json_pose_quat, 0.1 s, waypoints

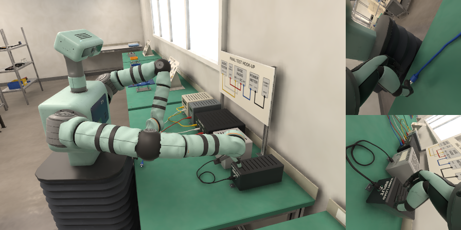R 665 -118 977, 35 5 -93, 0 100 5, 16, tips 14 20 91, 14 59 92, 5 37 62. L 218 58 886, 5 -23 -97, 100 4 4, 15, tips 14 -20 91, 14 -59 91, 6 -36 62. Base. Camera 465 -870 1553, -6 91 -42, 100 4 -7
{"right": {"position": [0.665, -0.118, 0.977], "rotation": [0.180, 0.004, 0.983, 0.024], "gripper": 0.016, "thumb": [0.014, 0.020, 0.091], "index": [0.014, 0.059, 0.092], "middle": [0.005, 0.037, 0.062]}, "left": {"position": [0.218, 0.058, 0.886], "rotation": [0.098, 0.690, 0.714, -0.063], "gripper": 0.015, "thumb": [0.014, -0.020, 0.091], "index": [0.014, -0.059, 0.091], "middle": [0.006, -0.036, 0.062]}, "base": [0.000, 0.000, 0.000]}

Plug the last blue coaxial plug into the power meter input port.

{"right": {"position": [0.664, -0.119, 0.977], "rotation": [0.182, 0.010, 0.983, 0.025], "gripper": 0.015, "thumb": [0.015, 0.020, 0.091]}, "left": {"position": [0.220, 0.059, 0.851], "rotation": [0.088, 0.694, 0.710, -0.088], "thumb": [0.014, -0.019, 0.091], "middle": [0.006, -0.037, 0.062]}}
